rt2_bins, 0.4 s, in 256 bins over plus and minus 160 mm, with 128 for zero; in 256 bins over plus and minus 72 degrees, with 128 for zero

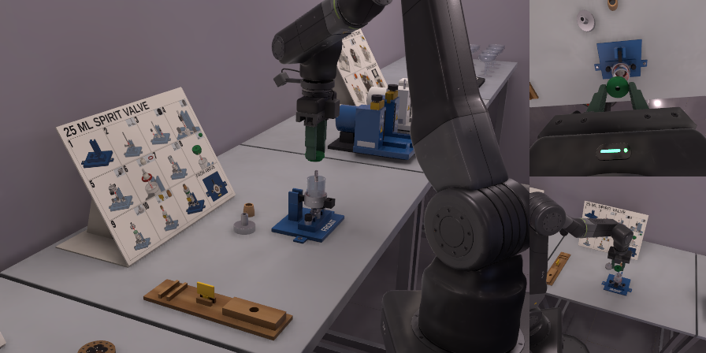R 271 -442 182, 0 0 -100, -43 -90 0, 40. Base. Camera 350 811 578, 2 -94 -34, -100 -2 0

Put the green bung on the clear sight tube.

0 124 123 116 128 128 128 252 128 128 128
